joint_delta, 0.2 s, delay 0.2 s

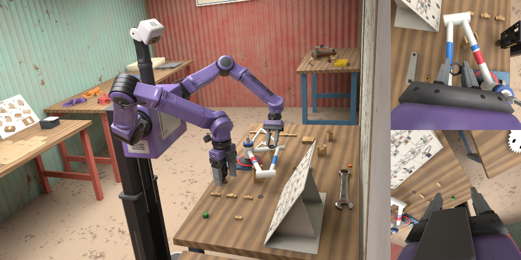R joints 155 34 15 111 -27 -68 70, 470 -280 282, 0 0 -100, -39 -92 0, 69. L joints 123 44 16 85 9 -63 84, 519 295 158, -4 -57 -82, -100 8 -1, 29. Torso joints 828. Base. Camera 889 -1399 933, -39 85 -35, 92 37 -13

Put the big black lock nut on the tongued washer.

R499500500501499502500500 L687603384583424305455472 B500500500
